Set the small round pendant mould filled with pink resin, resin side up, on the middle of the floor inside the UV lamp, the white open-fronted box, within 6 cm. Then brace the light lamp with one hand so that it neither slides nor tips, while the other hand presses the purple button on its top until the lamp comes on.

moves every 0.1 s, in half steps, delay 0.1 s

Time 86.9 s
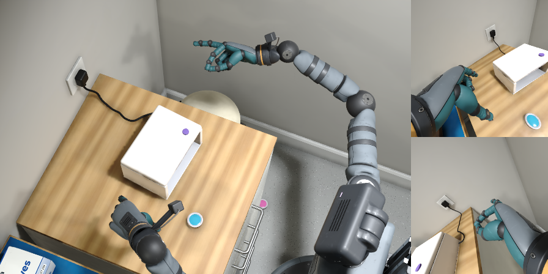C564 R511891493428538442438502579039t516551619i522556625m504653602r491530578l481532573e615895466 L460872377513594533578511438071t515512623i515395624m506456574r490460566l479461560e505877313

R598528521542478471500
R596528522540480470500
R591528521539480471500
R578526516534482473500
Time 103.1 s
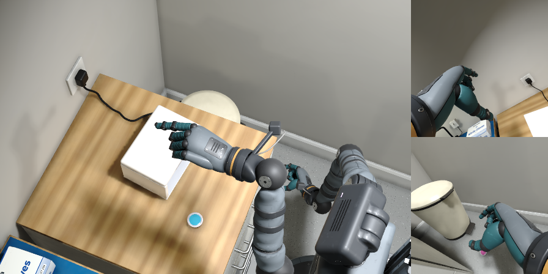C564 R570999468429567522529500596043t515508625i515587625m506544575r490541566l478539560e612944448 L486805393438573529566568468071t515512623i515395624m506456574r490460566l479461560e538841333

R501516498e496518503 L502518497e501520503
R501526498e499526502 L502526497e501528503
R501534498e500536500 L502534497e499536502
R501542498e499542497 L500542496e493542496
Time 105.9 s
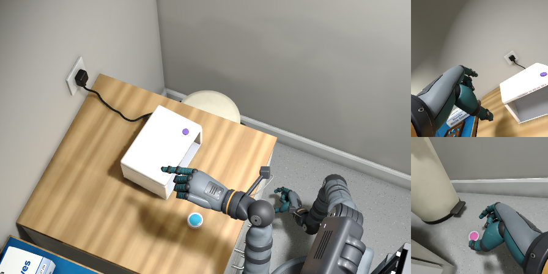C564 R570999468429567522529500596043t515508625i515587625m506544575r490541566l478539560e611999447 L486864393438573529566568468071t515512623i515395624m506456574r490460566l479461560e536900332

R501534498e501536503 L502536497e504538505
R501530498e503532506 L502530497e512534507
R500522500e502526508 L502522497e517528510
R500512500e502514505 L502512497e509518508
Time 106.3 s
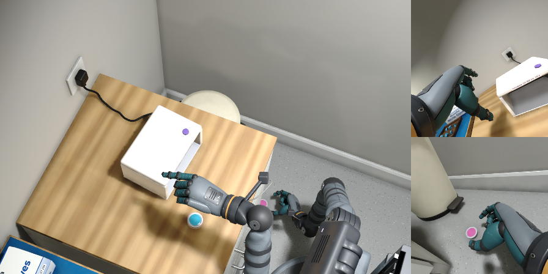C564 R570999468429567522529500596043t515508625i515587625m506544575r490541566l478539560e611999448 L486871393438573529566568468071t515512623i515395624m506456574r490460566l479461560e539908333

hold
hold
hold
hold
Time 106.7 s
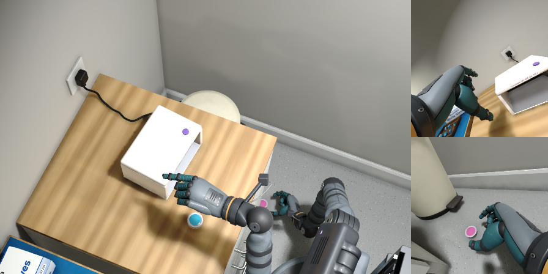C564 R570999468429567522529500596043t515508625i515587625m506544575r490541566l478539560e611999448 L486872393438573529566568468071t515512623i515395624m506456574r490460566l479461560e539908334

hold
hold
L501500498
hold
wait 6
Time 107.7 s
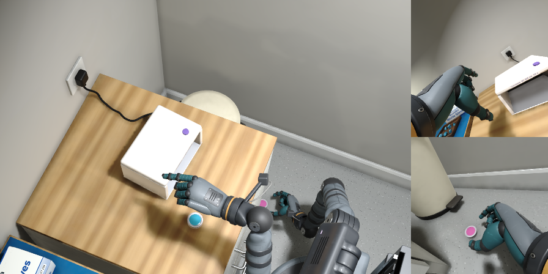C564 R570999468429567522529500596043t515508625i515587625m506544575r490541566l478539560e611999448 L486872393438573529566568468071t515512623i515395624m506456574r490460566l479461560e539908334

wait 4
R494514503
R487530507499500502500
R483540509
R482542511
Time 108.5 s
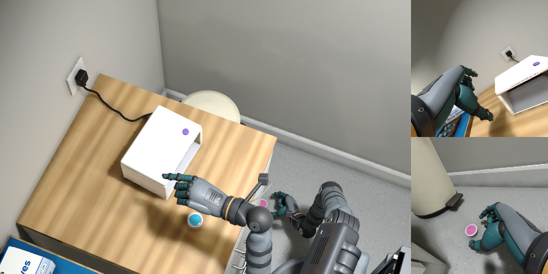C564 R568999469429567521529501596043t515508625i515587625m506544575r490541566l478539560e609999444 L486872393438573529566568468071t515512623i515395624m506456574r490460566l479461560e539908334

R478536511e485532462
R476526510e489526466
R483516506e490516476
R486506504e493508487
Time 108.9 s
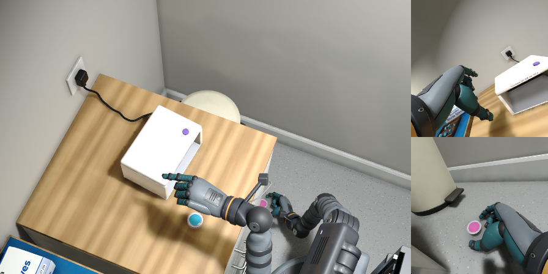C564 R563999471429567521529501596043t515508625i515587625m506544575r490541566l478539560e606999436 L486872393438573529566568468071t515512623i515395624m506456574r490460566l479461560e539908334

R491502504e497504494
R494500503e497502496
Re497500496
hold
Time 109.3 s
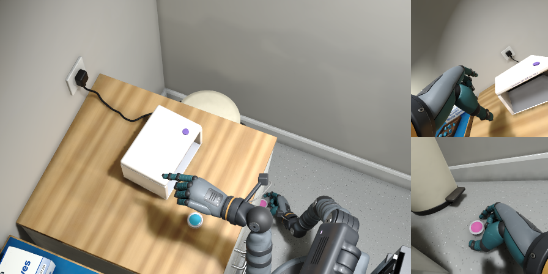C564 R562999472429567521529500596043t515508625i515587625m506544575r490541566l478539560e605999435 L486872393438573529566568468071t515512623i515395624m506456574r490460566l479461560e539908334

hold
hold
hold
hold
R499498502
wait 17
Rt500504500i500495500
hold
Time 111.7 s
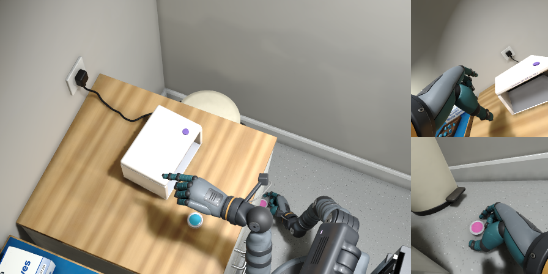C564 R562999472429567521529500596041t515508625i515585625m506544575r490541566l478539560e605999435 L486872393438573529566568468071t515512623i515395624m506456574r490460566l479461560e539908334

Ri500495500
Rt500503500i500495500
Rt500503500i500495500
Rt500503500i500495500
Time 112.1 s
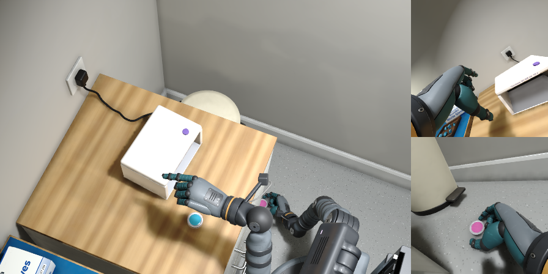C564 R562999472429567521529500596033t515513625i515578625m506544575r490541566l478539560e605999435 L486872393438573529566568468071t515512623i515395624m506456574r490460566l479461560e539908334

Rt500504500i500495500
Rt500504500i500495500
Rt500504500i500495500
Rt500505500i500495500
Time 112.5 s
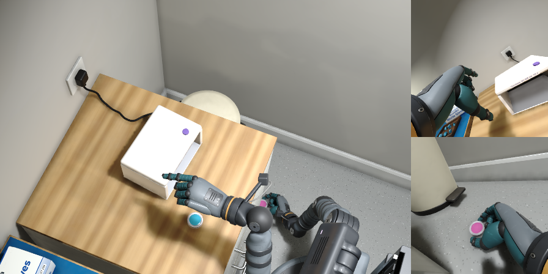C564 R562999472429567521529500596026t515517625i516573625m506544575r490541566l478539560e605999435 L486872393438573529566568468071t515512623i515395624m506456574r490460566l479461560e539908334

Rt500505500i500495500
Rt500503499i500497499m500500499
Rt500507498i500493498m500500498r500500498l501501498
Rt501510498i501490498m500500497r500500497
Rm500500497l501501497
Rt501510499m500500497r500500497
Rm500500497r500500497l500500498
Rm500500497l500500498
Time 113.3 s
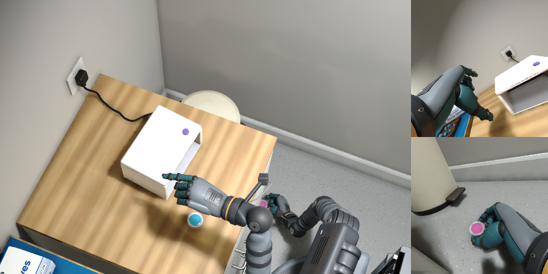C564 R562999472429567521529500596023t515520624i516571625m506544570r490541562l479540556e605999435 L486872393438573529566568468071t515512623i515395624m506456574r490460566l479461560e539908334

Ri501490498m500500497r499500497l500500498
hold
Rm500500497r500501497l500501498
hold
Rm500500497r500501498l500501498
hold
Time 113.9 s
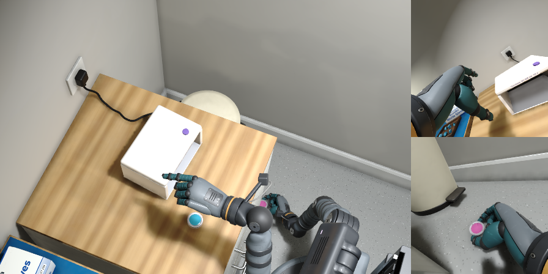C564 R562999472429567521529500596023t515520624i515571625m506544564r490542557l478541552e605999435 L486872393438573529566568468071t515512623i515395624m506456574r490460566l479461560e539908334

hold
R503480506m500501499r500501499l500501499
R506458510
R505444512
R505444512
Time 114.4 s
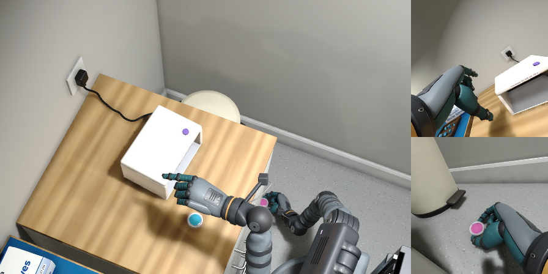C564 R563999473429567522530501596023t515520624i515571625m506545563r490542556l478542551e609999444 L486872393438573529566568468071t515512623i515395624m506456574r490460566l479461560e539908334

R503454511
R501470507
R501484503
R502490501
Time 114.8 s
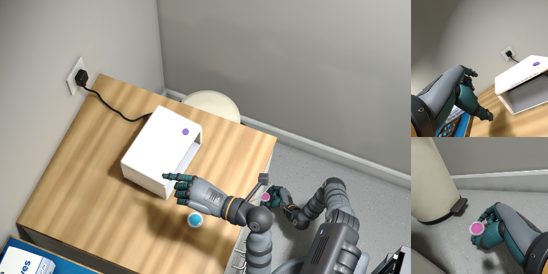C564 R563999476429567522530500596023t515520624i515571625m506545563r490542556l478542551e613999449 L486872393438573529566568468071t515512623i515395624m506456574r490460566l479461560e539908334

hold
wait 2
R500500500
hold
hold
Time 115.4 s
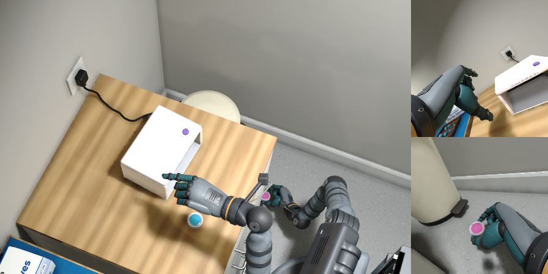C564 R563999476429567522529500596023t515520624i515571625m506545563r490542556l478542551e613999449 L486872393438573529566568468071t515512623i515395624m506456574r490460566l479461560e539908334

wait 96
R500496500
R500492500e494492503 L502494497e498494499
R500484500e494484503 L502486497e498486499
R500478500e497480501 L502478497e497480501
R500474500e500474500 L501474498e499474502
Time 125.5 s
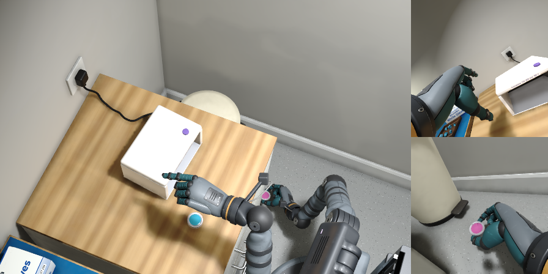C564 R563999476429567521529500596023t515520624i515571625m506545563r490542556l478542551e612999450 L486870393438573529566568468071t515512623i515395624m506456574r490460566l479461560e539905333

R500468500e500468500 L501468498e499468502
R501462498e500462500 L501462498e497464501
R501456498e500458500 L501456498e501458503
R500452500e501454503 L499452497e508454507
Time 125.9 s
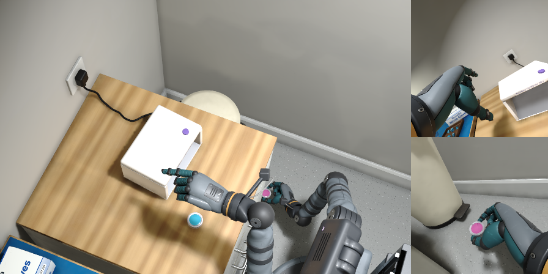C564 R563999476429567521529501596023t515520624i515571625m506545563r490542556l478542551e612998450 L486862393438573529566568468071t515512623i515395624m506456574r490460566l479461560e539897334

R500446500e503450506 L502446497e520452514
R500448500e504452505 L502450497e515454511
R500454500e501456503 L501454498e506458506
R500458500e500458500 L499458497e497460501
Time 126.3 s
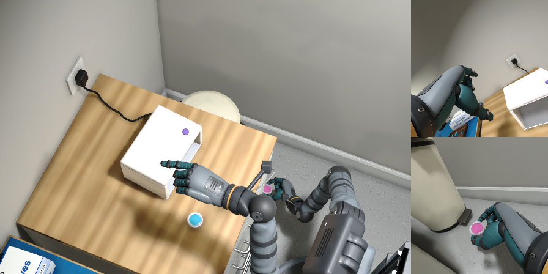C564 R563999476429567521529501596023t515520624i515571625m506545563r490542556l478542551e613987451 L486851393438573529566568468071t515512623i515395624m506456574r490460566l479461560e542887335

R500456500e500458500 L502456497e501458503
R501456498e500458500 L502456497e503458504
R500456500e500456500 L504456497e501458503
R500456500e500458500 L501458498e502458501
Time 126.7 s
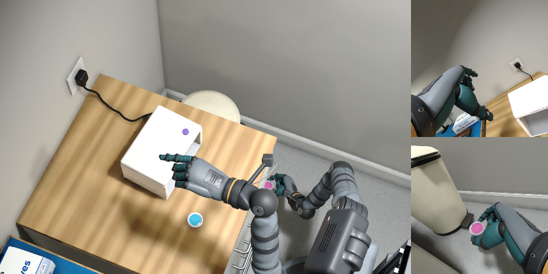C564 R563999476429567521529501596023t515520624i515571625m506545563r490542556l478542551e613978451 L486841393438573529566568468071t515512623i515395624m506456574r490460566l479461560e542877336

R500458500e500460500 L499460497e497460498
R500456500e500458500 L502458497e497460501
R501458498e498460499 L502458497e496460500
R501456498e500458500 L502458497e497460501
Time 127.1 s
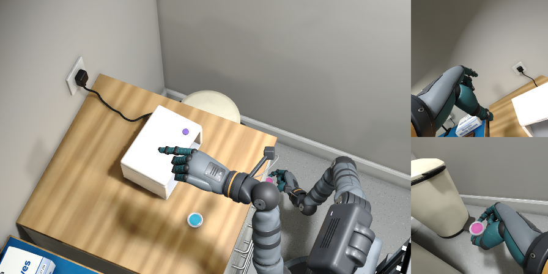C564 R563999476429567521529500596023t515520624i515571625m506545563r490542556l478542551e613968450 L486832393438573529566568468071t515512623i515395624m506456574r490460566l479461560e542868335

R498454499e501456503 L500456496e504458505
R500456500e499458502 L501458498e503460504
R500460500e498460499 L502460497e496460500
R501458498e500460500 L502458497e501460503
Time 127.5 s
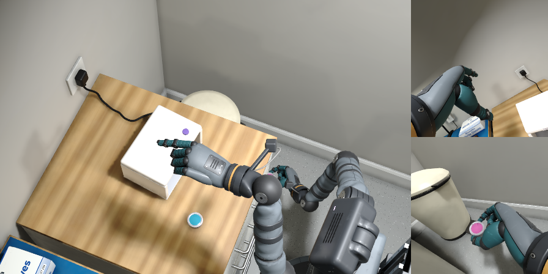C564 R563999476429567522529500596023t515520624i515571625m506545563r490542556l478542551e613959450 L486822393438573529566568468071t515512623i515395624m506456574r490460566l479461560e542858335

R501456498e500458500 L502458497e501460503
R500458500e500460500 L502460497e495460497
R500458500e500458500 L500458496e498460499
R501456498e499456502 L500456496e504458505
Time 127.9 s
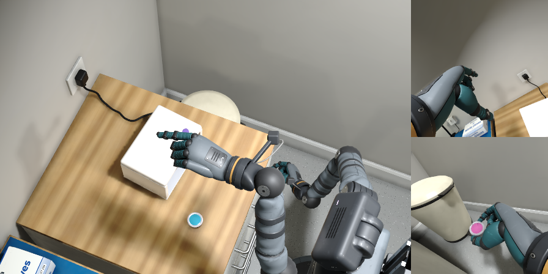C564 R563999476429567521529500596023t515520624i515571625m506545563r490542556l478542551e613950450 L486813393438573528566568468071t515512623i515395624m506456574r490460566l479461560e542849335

R501458498e500458500 L504458497e499460502
R500458500e500460500 L504458497e499460502
R501456498e500458500 L500458496e501460503
R500454500e501456503 L502458497e503460504
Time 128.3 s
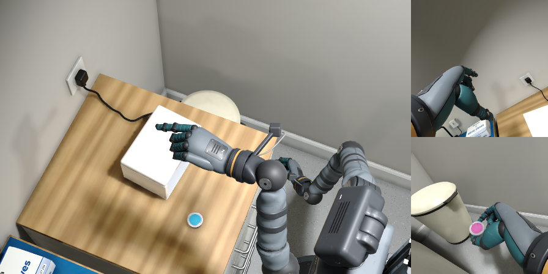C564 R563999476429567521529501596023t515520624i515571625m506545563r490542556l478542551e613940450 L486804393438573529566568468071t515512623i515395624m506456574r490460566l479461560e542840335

R500460500e498460499 L502462497e496462500
R500458500e500460500 L502458497e501460503
R501458498e500460500 L500458496e499460502
R501456498e500458500 L502458497e500460500
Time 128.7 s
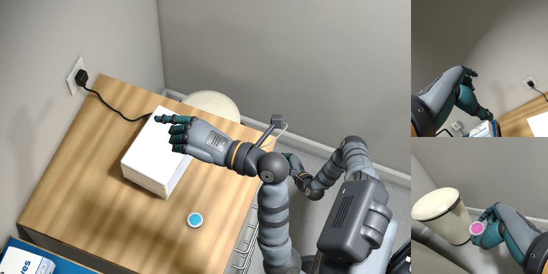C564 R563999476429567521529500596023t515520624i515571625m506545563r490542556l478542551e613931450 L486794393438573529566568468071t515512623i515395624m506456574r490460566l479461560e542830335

R499458497e500458500 L500460496e499460502
R500458500e500460500 L502460497e499460502
R501458498e500460500 L502460497e499460502
R501458498e499458502 L502458497e501460503
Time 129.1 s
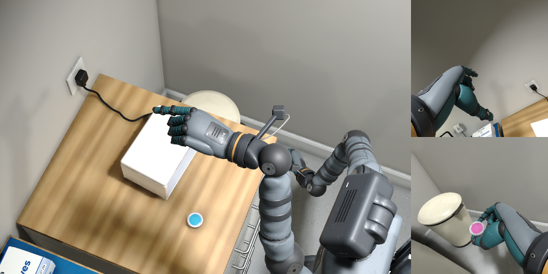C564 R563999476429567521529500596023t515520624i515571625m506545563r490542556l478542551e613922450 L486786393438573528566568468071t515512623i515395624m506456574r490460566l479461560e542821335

R501458498e498460499 L502458497e499460502
R500460500e498460499 L502462497e492462498
R501464498e497464496 L500466496e486464492
R501470498e494468494 L500470496e479468488
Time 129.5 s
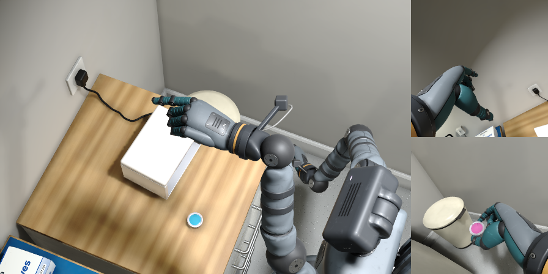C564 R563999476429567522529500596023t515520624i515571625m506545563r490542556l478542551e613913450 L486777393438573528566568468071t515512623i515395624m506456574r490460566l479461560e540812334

R501476498e496476495 L502478497e487476495
R498482499e500484500 L502484497e497484501
R501490498e502490501 L502490497e503492504
R501494498 Le503498504
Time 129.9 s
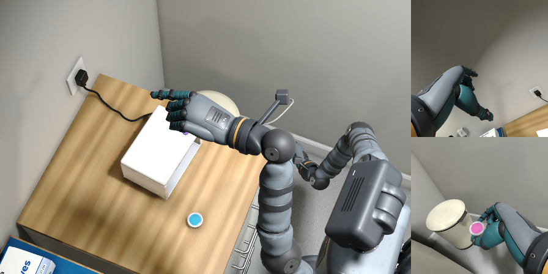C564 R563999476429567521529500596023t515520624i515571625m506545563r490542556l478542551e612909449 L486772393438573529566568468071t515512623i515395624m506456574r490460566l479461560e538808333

hold
hold
hold
hold
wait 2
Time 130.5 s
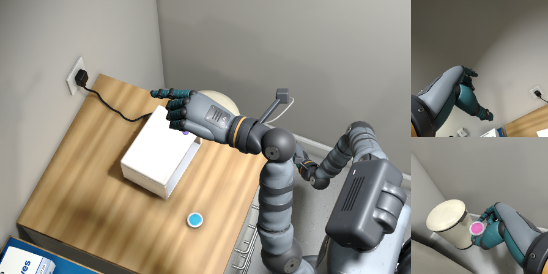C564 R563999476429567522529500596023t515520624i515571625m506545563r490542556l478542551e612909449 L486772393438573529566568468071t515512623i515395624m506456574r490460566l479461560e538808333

R501492498 L502494497e501494503
R501480498e499482502 L502482497e501484503
R501468498e499470502 L503470495e499472502
R500460500e500462500 L503460495e501462503
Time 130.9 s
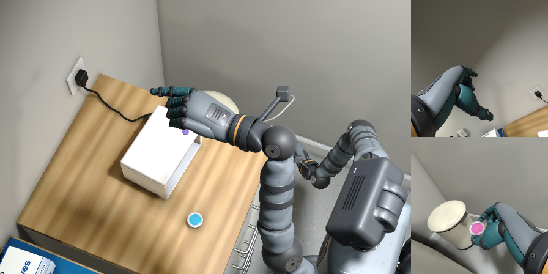C564 R563996476429567521529501596023t515520624i515571625m506545563r490542556l478542551e612905450 L486768393438573529566568468071t515512623i515395624m506456574r490460566l479461560e539805333

R500450500e503454504 L500450496e511454509
R501442498e505446507 L502444497e529450518
R501448498e503452506 L502450497e518454513
R501458498e499458502 L502458497e501460503
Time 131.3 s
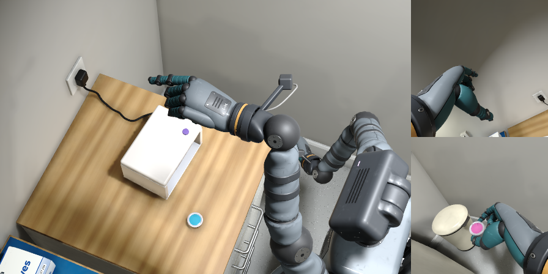C564 R563984476429567521529501596023t515520624i515571625m506545563r490542556l478542551e613894451 L487757393438573529566568468071t515512623i515395624m506456574r490460566l479461560e543794336

R501460498e498460499 L500460496e497462501
R499458497e500460500 L500458496e501460503
R501456498e500458500 L502458497e501460503
R501458498e500458500 L505458496e497460501
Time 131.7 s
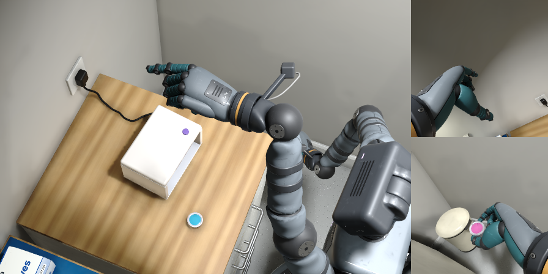C564 R563975476429567521529501596023t515520624i515571625m506545563r490542556l478542551e613885450 L486748393438573529566568468071t515512623i515395624m506456574r490460566l479461560e542785335

R500458500e498458499 L503460495e496462500
R501460498e498460499 L500462496e496462500
R501458498e500460500 L500460496e499460502
R501456498e499458502 L502456497e503460504
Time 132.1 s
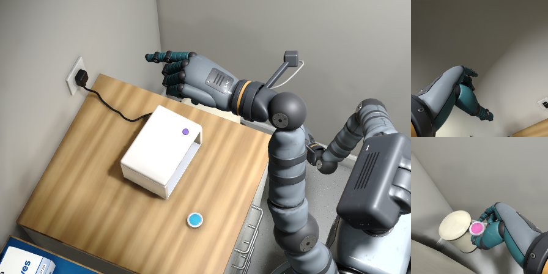C564 R563966476429567521529501596023t515520624i515571625m506545563r490542556l478542551e613876450 L486739393438573528566568468071t515512623i515395624m506456574r490460566l479461560e542776335

R501454498e499456502 L504456497e503458504
R501456498e500458500 L503458495e497460501
R501464498e497464496 L501466494e483464493
R501476498e495474493 L500478496e475472488
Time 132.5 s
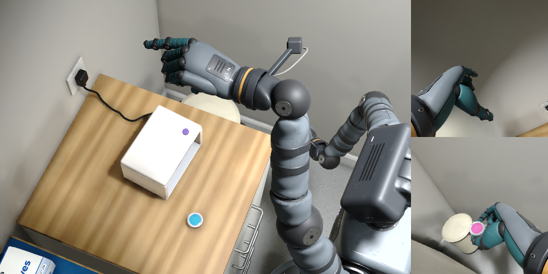C564 R563957476429567522529500596023t515520624i515571625m506545563r490542556l478542551e613867450 L486730393438573528566568468071t515512623i515395624m506456574r490460566l479461560e540766334

R499488497 L500490496e485486494
hold
hold
hold
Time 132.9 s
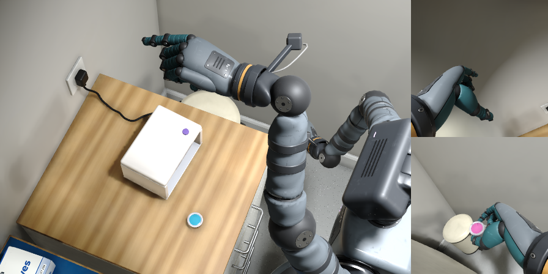C564 R563956476429567521529500596023t515520624i515571625m506545563r490542556l478542551e612866449 L486729393438573528566568468071t515512623i515395624m506456574r490460566l479461560e538765333

hold
hold
hold
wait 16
R501476494500502500500
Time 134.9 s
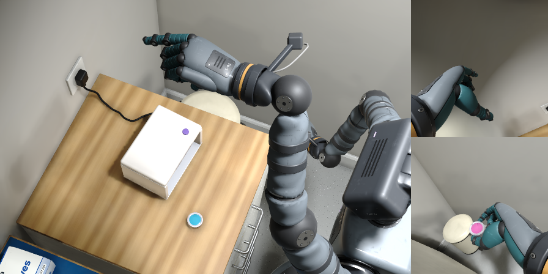C564 R563956476429567522529500596023t515520624i515571625m506545563r490542556l478542551e612866449 L486728393438573529566568468071t515512623i515395624m506456574r490460566l479461560e538765333

R501452489500506500500
R501432487500510500500
R500416484500512500500
R498408483500514500500
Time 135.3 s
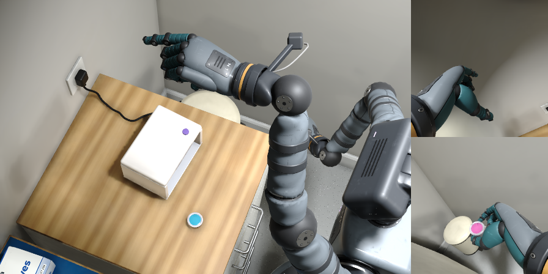C564 R563945474431567525535501594023t515520624i515571625m506545563r490542556l478542551e617857455 L486728393438573529566568468071t515512623i515395624m506456574r490460566l479461560e538765333

R496406482502514501500
R494406478502512501500
R490410476500510500500
R488422477500508500500
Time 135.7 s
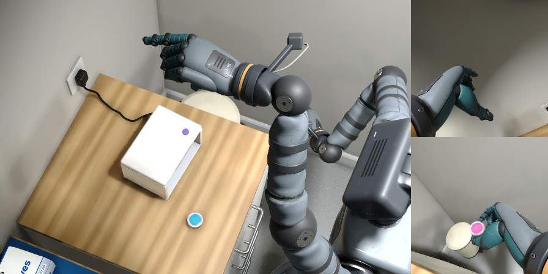C564 R563924470434568532544500590023t515520624i515571625m506545563r490542556l478542551e620847460 L486728393438573529566568468071t515512623i515395624m506456574r490460566l479461560e538765333

R483434477502506501500e521498496
R480438475502504501500e535518483
R475434467502504501500e530532475
R462428462e513546473
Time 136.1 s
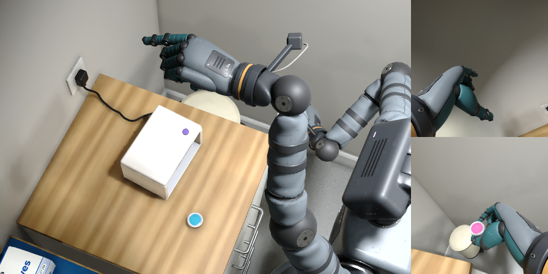C564 R559909465436568535548500588023t515520624i515571625m506545563r490542556l478542551e625850457 L486729393438573528566568468071t515512623i515395624m506456574r490460566l479461560e539765333

R451434456502498501500e496562466
R440446452502494501500e482578455
R433460448501492503500e465586444
R427472445501490503500e454586435
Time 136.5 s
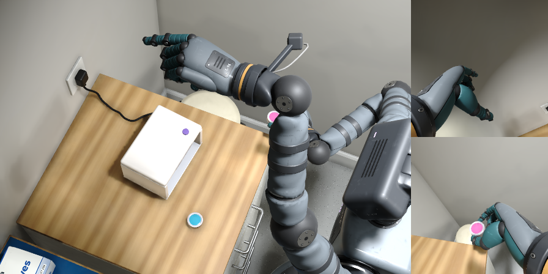C564 R547896455435568534546500589023t515520624i515570625m506545563r490542556l478542551e621866447 L486728393438573529566568468071t515512623i515395624m506456574r490460566l479461560e539765333

R426482444502490501500e442582424
R424490443502492501500e435572415
R423498441e426554419
R422504438
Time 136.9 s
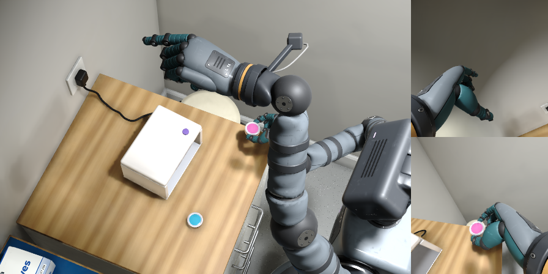C564 R530893443433568530541500591023t515520624i515570625m506545563r490542556l478542551e607881429 L486728393438573529566568468071t515512623i515395624m506456574r490460566l479461560e539765333

R422508438500500500500
R424512439500502500500
R424518439499504502500
R426520440499504502500
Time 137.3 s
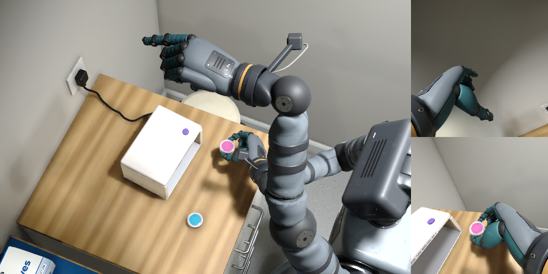C564 R513895430433568531542500591023t515520624i515570625m506545563r490542556l478542551e589885416 L486729393438573528566568468071t515512623i515395624m506456574r490460566l479461560e539765333

R433520444500506500500e428490448
R446518454500506500500e439486457
R465512469
R480508482
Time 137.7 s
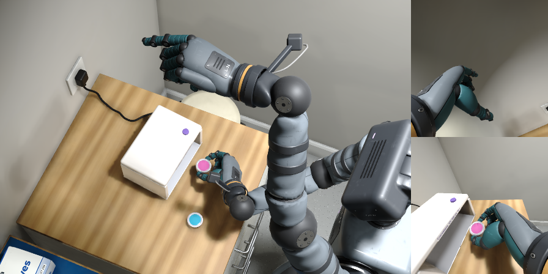C564 R498900419435567534546500589023t515520624i515570625m506545563r490542556l478542551e576882406 L486729393438573529566568468071t515512623i515395624m506456574r490460566l479461560e539765333

R490504490500502500500
R496502495e485492503
hold
hold
